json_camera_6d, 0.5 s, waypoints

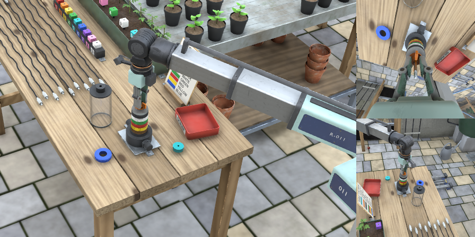R -122 -56 1922, -7 74 66, 56 -52 65, 19. Base. Camera 1421, 7 -74 -67
{"arm": {"position": [-0.122, -0.056, 1.922], "rotation": [-0.829, -0.415, 0.376, 0.555, -0.523, 0.646], "gripper": 0.019}, "base": [0.000, 0.000, 0.000]}

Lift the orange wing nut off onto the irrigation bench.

{"arm": {"position": [-0.118, -0.124, 1.872], "rotation": [-0.799, -0.442, 0.408, 0.597, -0.501, 0.626], "gripper": 0.000}, "base": [0.000, 0.000, 0.000]}
